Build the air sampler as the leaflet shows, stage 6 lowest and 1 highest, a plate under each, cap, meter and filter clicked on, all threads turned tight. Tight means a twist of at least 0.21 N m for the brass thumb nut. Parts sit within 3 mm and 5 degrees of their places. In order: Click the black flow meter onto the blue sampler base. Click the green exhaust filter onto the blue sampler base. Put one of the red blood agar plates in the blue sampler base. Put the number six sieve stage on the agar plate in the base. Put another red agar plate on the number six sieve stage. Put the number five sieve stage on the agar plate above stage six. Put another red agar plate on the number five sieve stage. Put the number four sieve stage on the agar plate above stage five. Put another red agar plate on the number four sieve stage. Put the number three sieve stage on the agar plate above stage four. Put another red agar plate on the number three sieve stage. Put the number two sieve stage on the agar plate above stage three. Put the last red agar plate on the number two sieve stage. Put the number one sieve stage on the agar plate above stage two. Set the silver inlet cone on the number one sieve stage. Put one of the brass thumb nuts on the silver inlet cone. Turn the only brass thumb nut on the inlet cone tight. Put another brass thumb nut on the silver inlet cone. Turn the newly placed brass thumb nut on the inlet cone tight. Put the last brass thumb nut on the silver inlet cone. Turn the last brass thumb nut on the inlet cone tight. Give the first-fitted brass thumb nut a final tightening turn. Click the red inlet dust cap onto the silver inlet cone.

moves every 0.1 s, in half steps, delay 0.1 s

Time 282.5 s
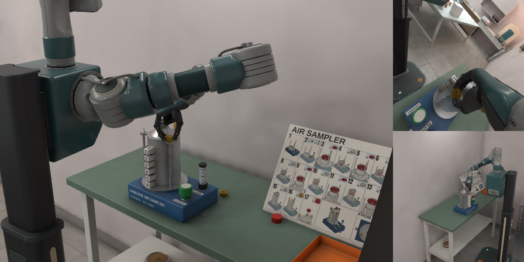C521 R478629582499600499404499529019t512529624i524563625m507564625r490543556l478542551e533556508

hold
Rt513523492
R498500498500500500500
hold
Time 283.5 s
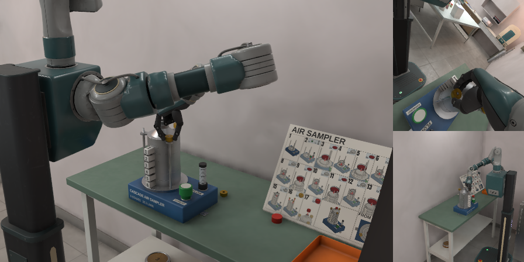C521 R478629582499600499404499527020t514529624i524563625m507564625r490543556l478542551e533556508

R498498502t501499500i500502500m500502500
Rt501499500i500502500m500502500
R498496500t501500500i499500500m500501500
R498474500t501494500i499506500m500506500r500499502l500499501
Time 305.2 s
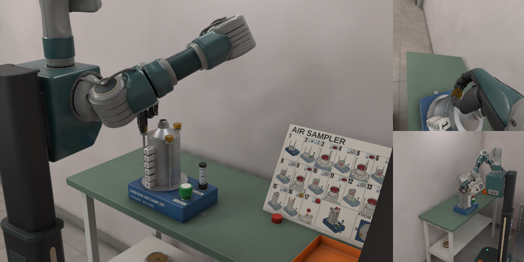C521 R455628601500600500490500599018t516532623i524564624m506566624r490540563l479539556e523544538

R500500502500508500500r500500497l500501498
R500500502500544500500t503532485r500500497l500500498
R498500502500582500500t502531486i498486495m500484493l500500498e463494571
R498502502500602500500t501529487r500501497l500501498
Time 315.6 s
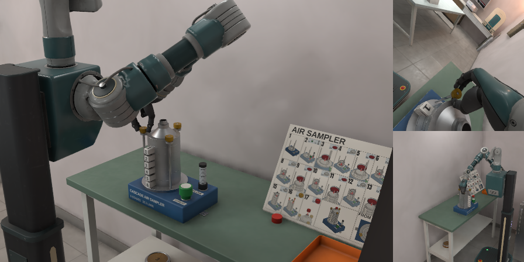C521 R456629601499600500413499549024t513527624i524566625m506567626r490543556l478542551e518535537

R500502502500398500500t501493500i500506500m500507499r500499502
R498502502498394500500i500505500m500505499r500498506l501498505
R496500500498394498500m500502500r500499504l501499504
R496500500500394498500r500499507
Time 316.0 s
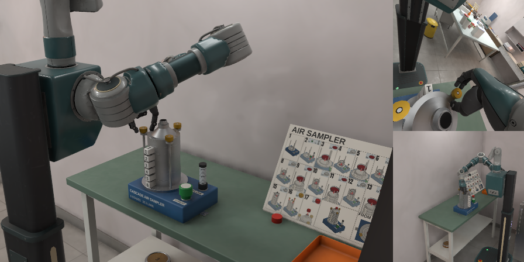C521 R456629601499600500403499476037t515521624i524572625m506574625r490541560l478540554e521550546

R496500500500392498500m500499500l500500502
R496500498500392498500r500499504
R496500498500394498500r500500502l500500502e441502566
R496500500500394498500
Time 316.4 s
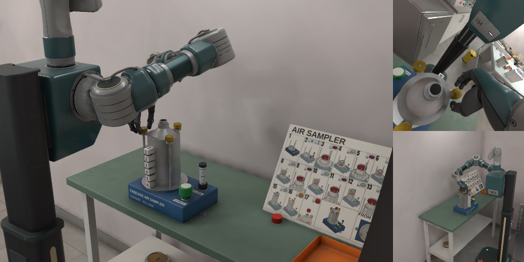C521 R456629601499600500448500415038t515520624i524573625m506573625r490540565l478539557e512555562

R496500500500394498500l500500502
R496500498500394498500
R496500498500394498500
R496498498500394498500l501500501e461482521
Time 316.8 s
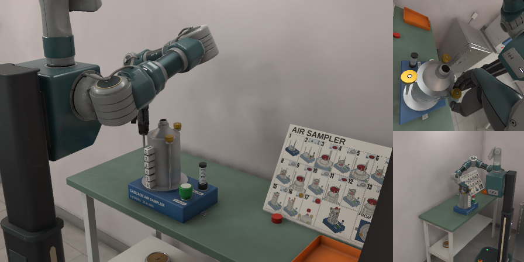C521 R456629602499600500512500401038t515520624i524573625m506573625r490541566l478539558e501555572

R496500498502394498500
R496500498502394498500
R496500498500394498500
R496498498500394498500
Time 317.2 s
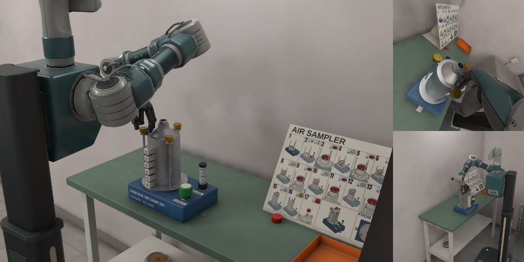C521 R455629602500600500584500446038t515520624i524573625m506573625r490541566l479539559e495551574

R496498498500396500500e511474481
R496500496500396500500
R498500496500394498500
R498500496500402498500t500503500i500498500m500498500
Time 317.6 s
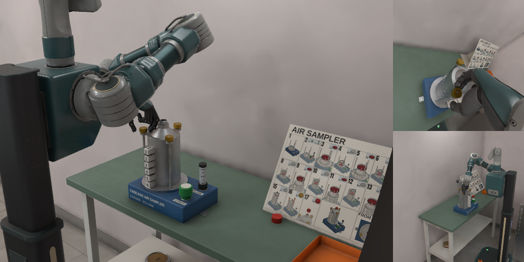C521 R455629601500600500598500519038t515520624i524573625m506573625r490541566l479539559e497546571

R498498498500438500500t500508500i500492500m500492500
Rt501504500i499499500m500499500
R496500502502496500500t502516497i499493499m500493498r500500498l500500499
Rt500502500i500501500m500497500r500499500l500499500
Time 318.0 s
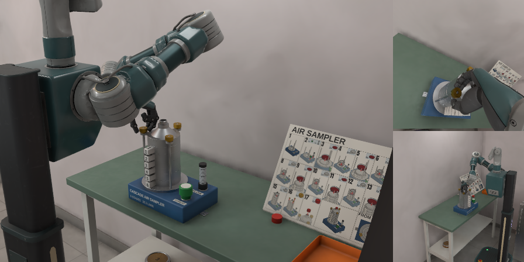C521 R455629601500600500584500554028t515526624i524569625m506568625r490541566l479539559e504544565

Rt500502500
R498498498t500507498i500496499m500496499r499500500
Rt502523492i498488497m499489495r500500497l500501498
Rl501500497
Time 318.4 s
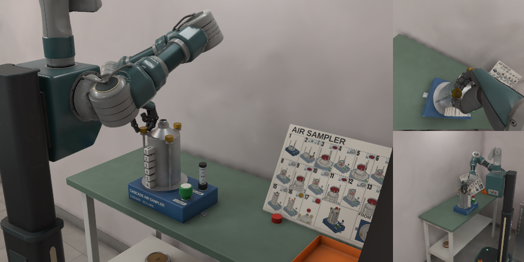C521 R455629601500600501584500554024t515529624i524568625m507568625r490540566l479539559e504544565

R498500498t503524491i498489497m499488495r500500497l501501497
R500500496498500500500r500500497l501501498
R500500496498508500500t503526490i499487496m500486495r500500497l501501498
R500502496498542500500t502528488i498485495m500485494r500500497l500500498
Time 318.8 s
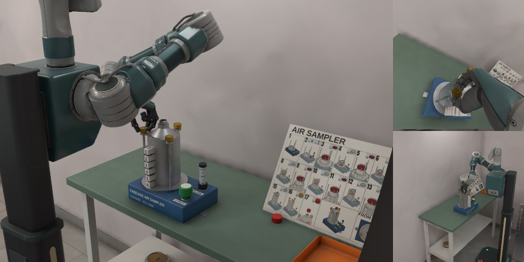C521 R455629601500600500584500554019t516532623i523566625m506566624r490540562l479540556e504544565

R500502498498578500500t502531486i498483495m500484493r500500497l500500498e464512537
R498502498498598500500t502535483i497482494m499483492l500500498
R498502498500602500500r500501498l500501498
R498502496500602500500r500501498l500501498
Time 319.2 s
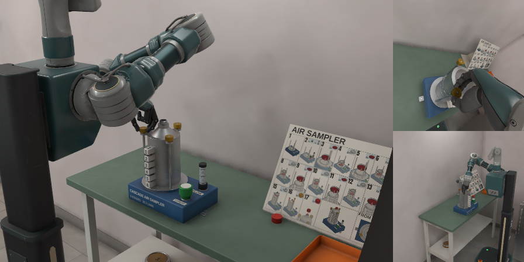C521 R455629601500600500600500502018t517532623i524566625m505565624r490540559l479540553e498546570

R498500496498600500500
R498502496498600500500e497520510
R498502494500600500500t501535483m501484493r500501499l500501499
R498500494500602502500
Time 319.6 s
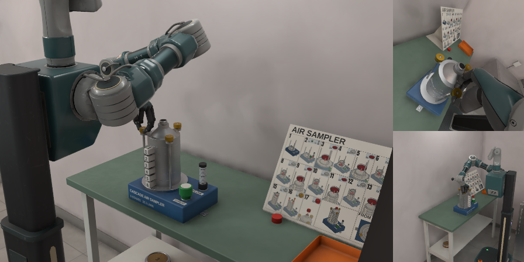C521 R455629602500600500582500442018t517532623i523565625m505565624r490541557l478541552e495551574

R498502494500602502500
R498502496498602502500t501534483r499502499
R496500496498598502500t500534484i498483494e536510475
R496500496500590502500t500533485i498484495m499485494
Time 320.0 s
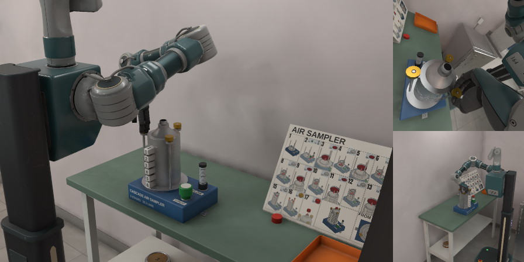C521 R456629602500600500513500401019t517531624i524565625m506565624r490542556l478542551e500555572

R496500496500580502500
R494500496500574502500t503532485i497486495
R494502496500572502500t505531487i497488496m499485494
R492500497500574500500t506530488
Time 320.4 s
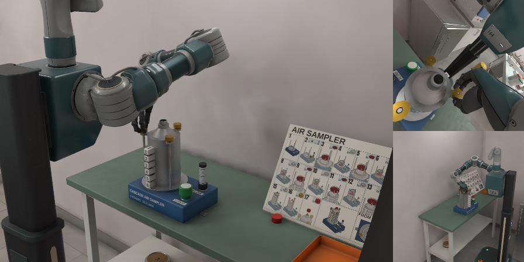C521 R456629602500600500464500407019t511531623i524563625m506566625r490543556l478542551e508556566

R492500499500572500500t507529488i498489496m500486494
R492500501500562502500t507529488
R494500500502552502500t508528489i498490497e526492464
R494500500502546502500
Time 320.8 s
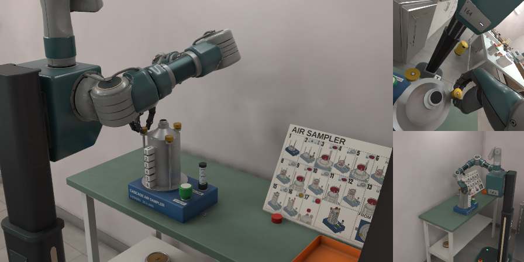C521 R456629601500600500421500438019t511531623i524563624m507566625r490543556l478542551e515555558

R492500501502546500500t508530488
R492500503502546500500
R494500502502546500500
R494500504502546502500t509529488
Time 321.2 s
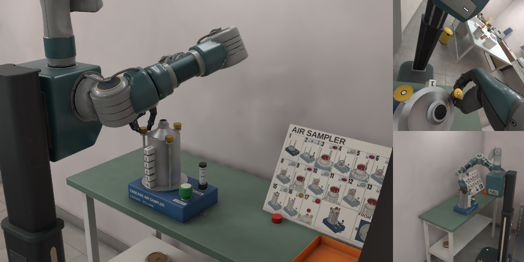C521 R456629601500600500406500466019t511531624i524563624m507567625r490543556l478542551e519553551

R494500504502544502500
R494500504502528500500t511529488i498491497
hold
hold
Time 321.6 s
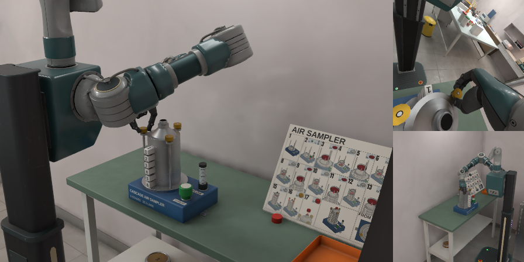C521 R456629601500600500401500489019t511531623i524563625m507566625r490543556l478542551e522551545

hold
R496500502502520500500t512529488
R496500502500540500500
R496500500502548500500
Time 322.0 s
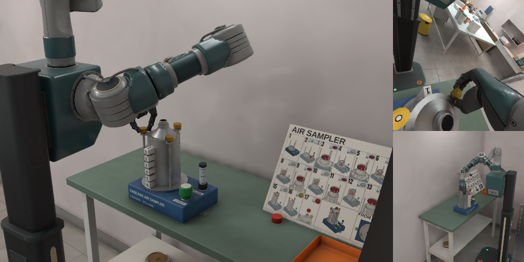C521 R456629601500600500400500494019t512531623i524563625m507566625r490543556l478542551e522550544

R496500500502546500500
R496500502502530500500
Rt512530487i497489496m498486494
R496498502500504500500
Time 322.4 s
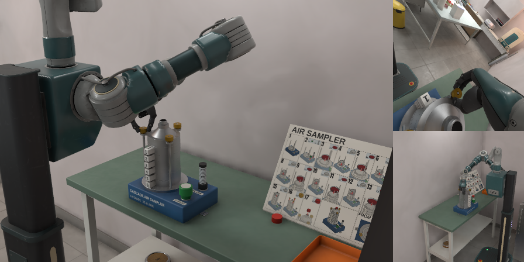C521 R456629601500600500403500523019t512531624i524563625m507566625r490543556l478542551e522545539

hold
Rt513531487
R496500502502506500500t513531486i497488496m500485494
R496500502502524500500
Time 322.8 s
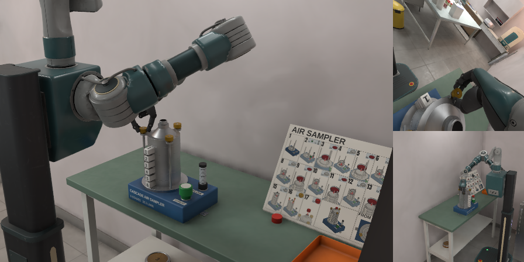C521 R456629601500600499403500524018t513531624i524564625m505566624r490543556l478542551e522545539

R496498500502542500500
R496498500502534500500
hold
R498500502500504500500
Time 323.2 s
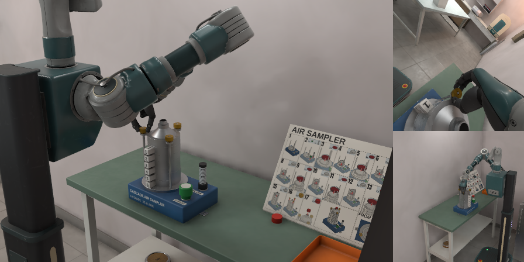C521 R456629601500600500410500543019t515531624i524564625m506566625r490543556l478542551e521539537

hold
Rt509524491i498490497m499488495
R496498500t503508498i499497499m500496499
R496498498t500499500i500501500m500501500
Rt500499500i500502500
Rt501499500i500502500m500502500
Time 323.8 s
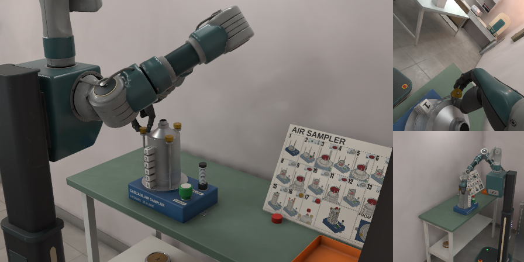C521 R456629601500600500410499543021t514530624i524564625m506567625r490543556l478542551e520539537

Rt501499500i500502500m500502500
R496500498500494498500t501494500i500506500m500506500r500499501l500499501
R496500498500458498500t502491500i500508500m500506500r500499502
R498500500500418498500t501493500i500506500m500503500r500498506l501498505
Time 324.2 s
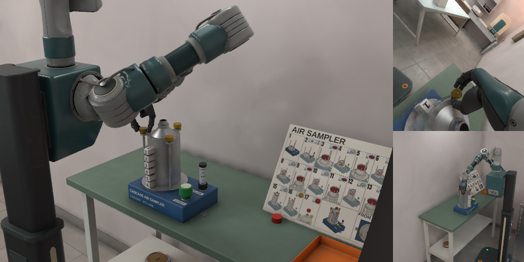C521 R456629601501600500408500539030t514525624i524569625m506571625r490542556l478541551e520539537

R502500502500398500500i499502500m500501500r500499504l501499503e504572556
R498500502500394500500r500499503l501499506
R496500500500392500500r500498503
R496500500498392498500r500498503l500499504
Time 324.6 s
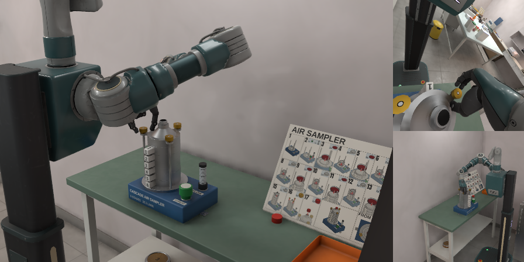C521 R456629601500600501403500478038t515521624i524573625m506573625r490541561l478540555e521552547

R496500500500394498500r500499503l500500502
R496500500500402498500t500502500i500499500m500498500r500501503
R498500498500436498500t500508500i500493500m500492500l501500501
R498500498t500505500i500495500m500495500
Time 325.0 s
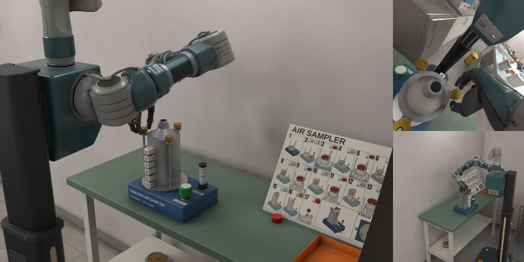C521 R456629601499600501450500413036t515521624i523573625m506572625r490540565l478539559e512557562

Rt500509499m500496499r500501500l501500499
Rt500499500m500498500r500500501l500499500
Rt500498500i500497500m500496500l500499500
Ri500497501l500500501
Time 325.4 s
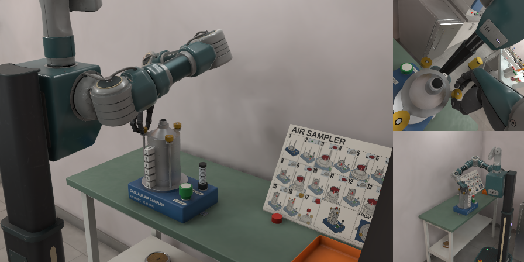C521 R456629601499600501454500411026t515526624i523568625m506567625r490540566l479539559e510557564

Rm500499500
Rt500501500m500499500
Rt501516496i499494497m500492497r500500498l500500498
Rt503531490i498487495m500485494r500500497
Rt503531489i498486495m499484493l501500497
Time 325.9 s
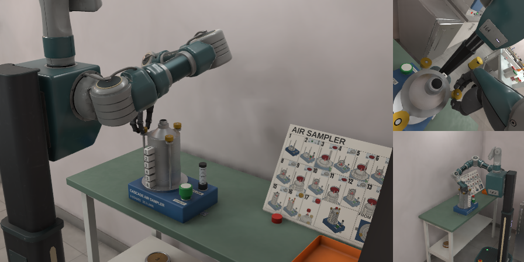C521 R456629601500600501454500411023t515527624i523564625m506565625r490540566l479539560e510557564

R496498502498500500500t502525491i499489496m499486494r500500497l501501497
R494498504498502500500t502525491i499488497m499485494r500500497
R494500504500516500500t501524491r500500497l501500498
R494500502500532500500t501527489i498486495m500483492r500500497l500500498
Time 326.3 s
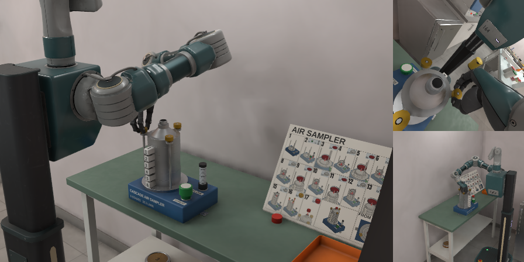C521 R456629601500600499453499412019t516530623i524563625m506564625r490540562l479540556e510557564

R496500502500540500500t502530488i497484494m499481491l500500498e517494479
R496500502500538500500t504531487m499480491r500501497l500500498
R494498504502526500500t505530488i497486495l500501498
Rt507529488i497487495m500480491r500501498l500501498
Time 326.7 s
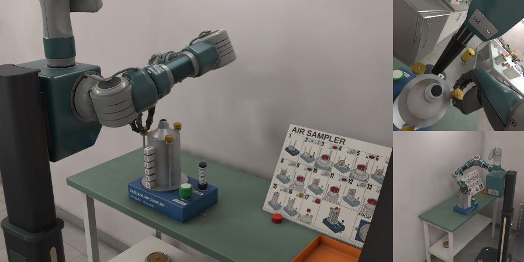C521 R456629601500600499436499423019t513530623i524562625m506565626r490540560l479540554e513556561

hold
Rt507527489i498488495m499481491r500501498l500501499
R496500504500504500500t507526490i498488496m498482492l500501499
R496500504500520500500
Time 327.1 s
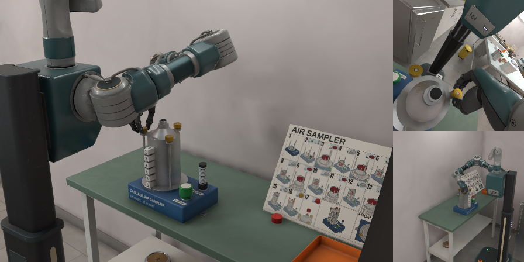C521 R456629601500600499431499428019t513530623i524563625m507565626r490541557l478541552e513556560

R496500502502538500500r499502499
R498498500502546500500i497487495
R498498500500546500500
R496498502500532500500t510524491
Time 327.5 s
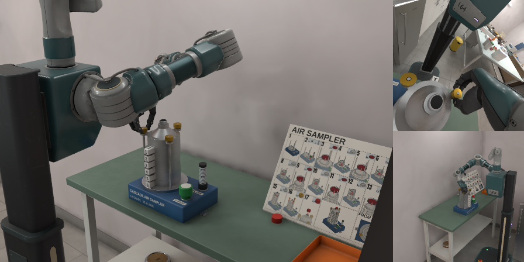C521 R456629601500600499415499447018t510531623i525562625m506565625r490543556l478542551e517555556

R496498504
Rt514524491i497489496
hold
R498500500500500500500
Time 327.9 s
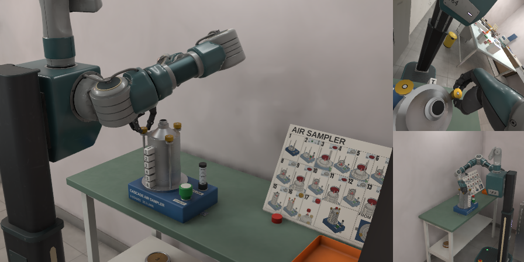C521 R456629601500600499411499454018t510530623i525562624m506565625r490543556l478542551e518555553

Rt513525490
hold
hold
R498500498500500500500t514525490i496488496
hold
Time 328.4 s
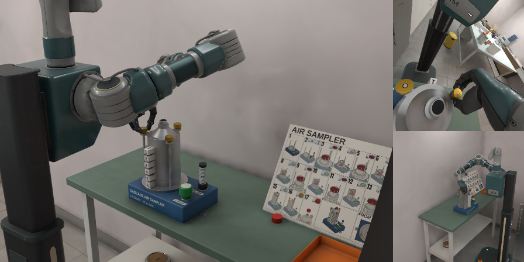C521 R456629601500600499411499454018t512530623i525562624m506565625r490543556l478542551e518555553

hold
hold
Rt512525491i498488496m500484492
R496498502502506500500t506512497i499494498m500492497
R496498504502508500500t500499500i500501500m500500501
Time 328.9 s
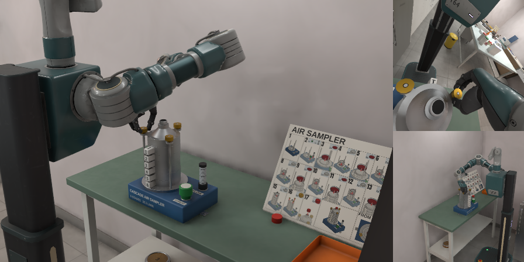C521 R456629601499600499412499453019t513530623i523563625m506564625r490543556l478542551e518555553

Rm499501500
Rt500498500i499502500m500501500
Rt501498500i499501500m500501499
R498496502t501499500
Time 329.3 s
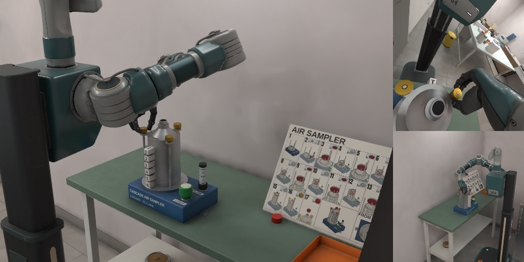C521 R456629601499600499410499455023t513528624i524565625m505567626r490543556l478542551e519555553

R500478502t501494500i500506500m500506499r500499502l500499501
R506456502502506500500t501494501i500507500m500506500r501497503l500500503
R529446510500512500500i500507500m500506500r500499505l500499503
R553448516500518500500i500503500m500502500r500499503l501498506
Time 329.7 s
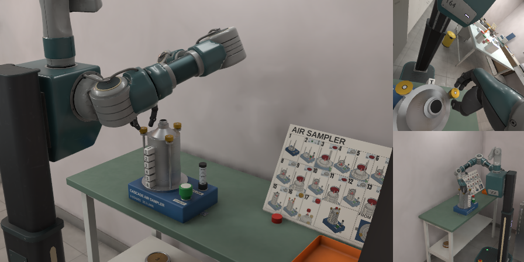C521 R456626602499600500410499456030t514525624i524570625m506570625r490542557l478541551e519553551

R572458525500520500500t501499500i500499500r500501505
R578468527500522500500i500499500r500499505l500500503
R580484528498522498500i500499500r500499505l500500502
R576498527500520498500
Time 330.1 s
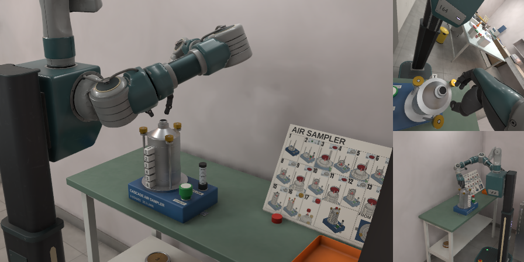C521 R471616607499600500405499470038t515521624i524573625m506574625r490541563l478539558e522551544

R556516520500516498500
R533526510500512498500l501500501
R512526505
R502518502500502500500
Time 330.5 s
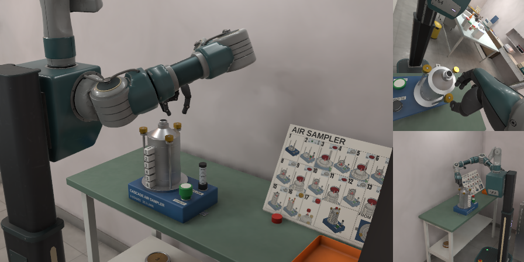C521 R484618611500600499402499482038t515521624i524573625m506574625r490540566l478539559e524553542

R496512498
R496508498
hold
hold
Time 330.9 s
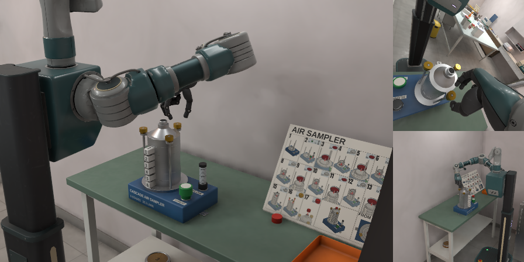C521 R484621611499600499401499483038t515521624i524573625m506574625r490540566l479539559e524555543

hold
R496518498502500498500
R498534496
R500538496
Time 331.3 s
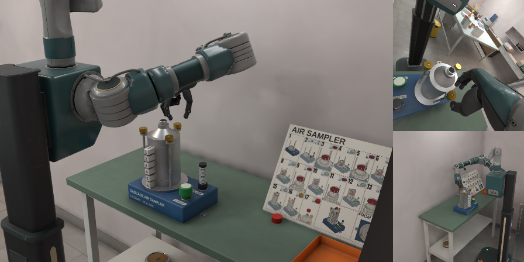C521 R484623611500600500401500483038t515521624i524573625m506574625r490540566l479539559e525556543

R498528498t500502500i500497500m501497500e500510504
R496516498t500508500i500492500m501492500e500502500
Rt500503500i500499500m500499500
Rt501516497i499493499m499493498r500500498l500500499
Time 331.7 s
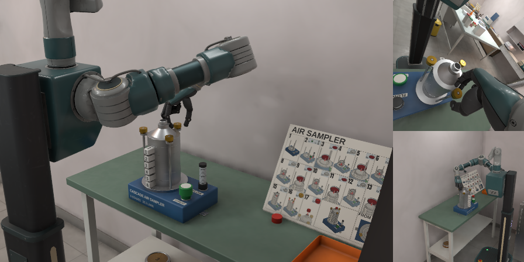C521 R484629611500600500401500483033t515523624i524570625m507571625r490540566l479539559e525558543

Rt500502500i500496500m500499500r500501500l500499500
Rt500502500m500501500r500500501
Ri500501500m500499500r500500501l500500501
Rt501516495i499494498m500492497r500500498l500501499
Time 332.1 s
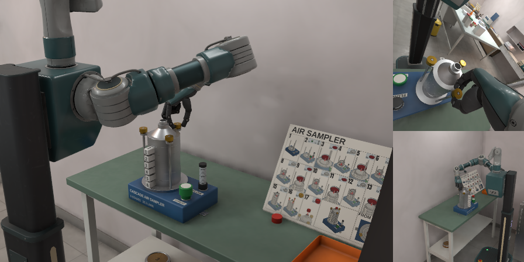C521 R484629611500600500401500483024t515529624i523566625m506569625r490540566l479539560e525558543

Rt503527490i498488496m500486495r500500497l501500497
Rt502517495i499492498m500492497r500500498l501500498
R496498502t500504499i500499499m500498499r500500501l500500501
R496498502500502500500t499496500i500502500m500502500r500500502l500500502
Rt499496500i500503500m500502500r500500502
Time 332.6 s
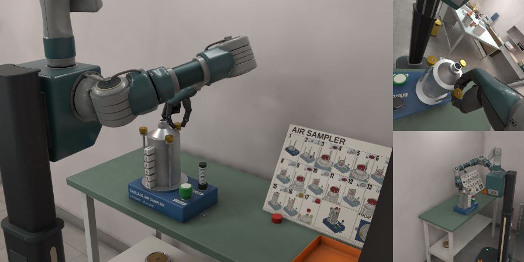C521 R484629611500600500401500483020t516531624i523565625m506568625r490540564l479539558e525558543

R496498500500494500500t499496500i500503500m500503500l500500501
R498498500500464500500t499496500i500503500m500503500
R498500500500434500500t499494501i500505501m500504501
R496502502500420500500m500502501
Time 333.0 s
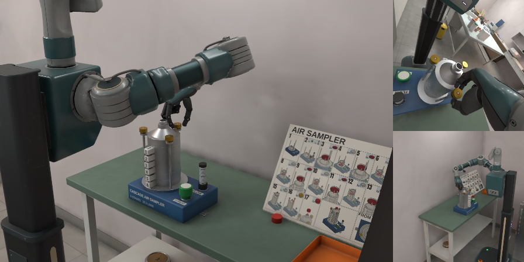C521 R485629611500600500405500468029t515526624i523569625m506572625r490540566l478539560e524558545

R496500502500418498500t500496500i500503500
R496498500500418498500t500498500
R496498498500422498500t500504500i500496500m500497500e461496549
R496500498500450498500i500493500m500494499
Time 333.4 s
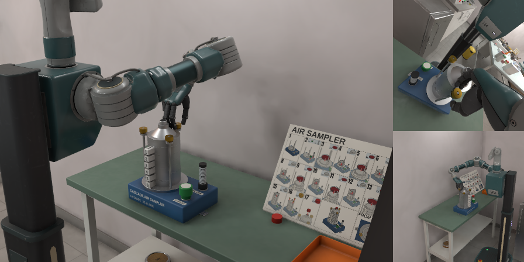C521 R484629612499600500440500420036t515521624i523572625m506573626r490540566l478539560e517560557

Rm500495500
R500500498500498500500t500504500i500495500m500495500
Rt500504500i500496500m500495500
Rt500504500m500499500
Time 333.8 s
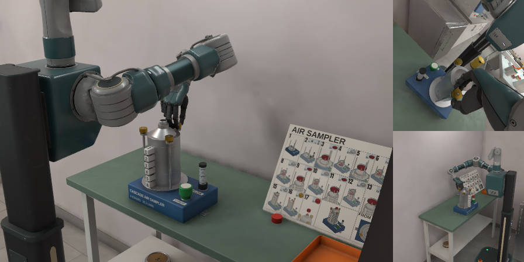C521 R484629611500600500453500412025t515526624i523566625m506567625r490540566l478539560e514559561

R496498500t500505499i500497499m500496499
Rt502519494i499490497m500489496r500500498l501500498
Rt503528489i498486495m499484493r500500497
Rt502523491i498488496m499487494l501500497
R494500502t502523491m499486494r500500497l501500497
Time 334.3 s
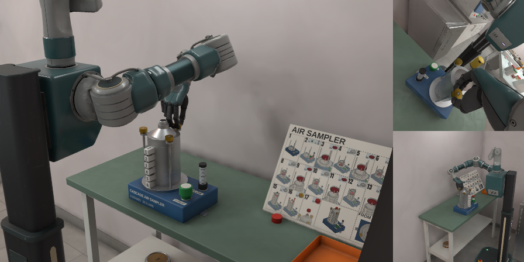C521 R485629611500600500452500412018t516531624i524563625m506566625r490540564l479539558e514559561

R492500503500506498500r500500497
R492498503500528498500t501524491i498488496r500500497l500500498
R492498503500554500500t501527489i498486495m500484493r500500497l500500498
R494498502500566502500t502530487i497485494m500483492l500500498
